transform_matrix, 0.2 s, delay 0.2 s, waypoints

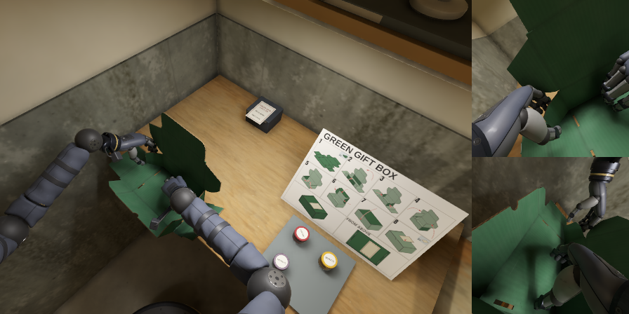R 533 112 866, 20 -7 -98, 39 92 2, 90, tips 14 -6 124, 21 99 125, 3 98 125, -13 99 122, -27 98 106. L 612 280 916, 5 -19 -98, -95 29 -11, 40, tips 15 -20 125, 20 -76 126, 4 -74 125, -12 -75 122, -28 -77 109. Base. Camera 242 -206 1714, 53 20 -83, 40 -92 3
right matrix: -0.898 0.389 0.204 0.533 0.384 0.921 -0.067 0.112 -0.214 0.018 -0.977 0.866; gripper: 0.090; thumb: 0.014 -0.006 0.124; index: 0.021 0.099 0.125; middle: 0.003 0.098 0.125; ring: -0.013 0.099 0.122; little: -0.027 0.098 0.106
left matrix: -0.305 -0.951 0.053 0.612 -0.937 0.289 -0.194 0.280 0.169 -0.109 -0.980 0.916; gripper: 0.040; thumb: 0.015 -0.020 0.125; index: 0.020 -0.076 0.126; middle: 0.004 -0.074 0.125; ring: -0.012 -0.075 0.122; little: -0.028 -0.077 0.109
base: 0.000 0.000 0.000

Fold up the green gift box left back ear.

right matrix: -0.896 0.396 0.202 0.532 0.392 0.918 -0.063 0.109 -0.210 0.023 -0.977 0.858; gripper: 0.075; thumb: 0.022 0.004 0.126; index: 0.021 0.094 0.127; middle: 0.004 0.097 0.125; little: -0.028 0.099 0.106
left matrix: -0.269 -0.953 0.140 0.589 -0.942 0.231 -0.242 0.247 0.198 -0.197 -0.960 0.905; gripper: 0.017; thumb: 0.016 -0.039 0.120; index: 0.020 -0.065 0.123; middle: 0.004 -0.069 0.124; ring: -0.012 -0.069 0.122; little: -0.027 -0.072 0.109
